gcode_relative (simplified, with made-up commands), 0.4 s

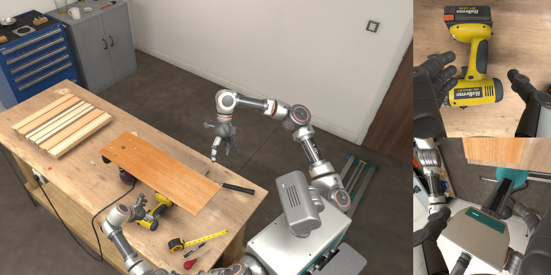R 483 -19 494, -34 37 -87, 23 -86 -45, 99, tips 0 -59 145, 23 101 130, 0 58 147, -23 98 133. L 684 249 109, 15 -69 -70, -98 -21 0, 79, tips 0 49 145, 23 -47 147, 0 -47 147, -23 -47 147. Base. Camera -194 641 1501, 55 -47 -69, -64 -77 2

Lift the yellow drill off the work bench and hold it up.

T1 G91 G1 X0.0 Y0.0 Z0.0 A0.0 B0.0 C0.0 S99.6
T2 G91 G1 X3.4 Y-9.9 Z-5.3 A1.1 B0.2 C-0.1 S77.1
T2 M100 (thumb) 0.0 -2.1 0.2
